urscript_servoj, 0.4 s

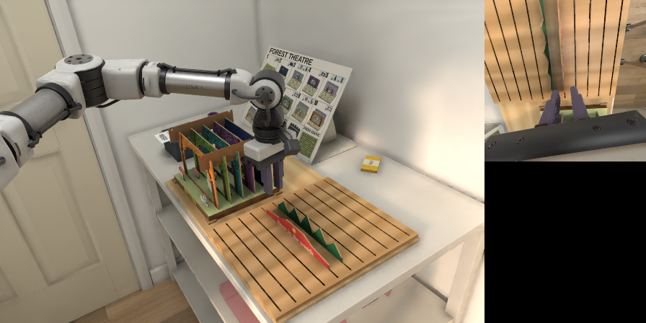R joints -55 95 97 95 -95 -83 41, 771 72 125, 0 -1 -100, -98 -17 0, 20. Torso joints 682. Base. Camera 408 -507 591, 39 77 -50, 86 -50 -9
servoj([-0.9664, 1.6587, 1.6850, 1.6667, -1.6589, -1.4410, 0.7075])
rq_move(208)
set_torso([0.682])
set_base([0.000, 0.000, 0.0000])

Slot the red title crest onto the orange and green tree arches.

servoj([-0.9162, 1.6292, 1.7198, 1.6566, -1.6273, -1.4035, 0.8296])
set_base([0.000, 0.000, 0.0001])
